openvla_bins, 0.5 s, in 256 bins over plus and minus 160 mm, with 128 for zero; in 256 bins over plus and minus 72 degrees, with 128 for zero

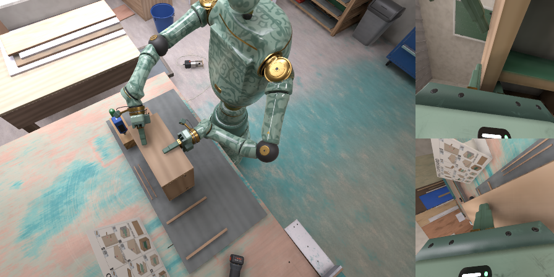R -271 15 961, 15 96 25, -18 -22 96, 0. L -179 57 969, -83 49 -29, -4 45 89, 16. Base. Camera 1183, 4 -45 -89

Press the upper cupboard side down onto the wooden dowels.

127 131 132 128 128 128 0 127 130 131 128 128 128 0 128 128 128
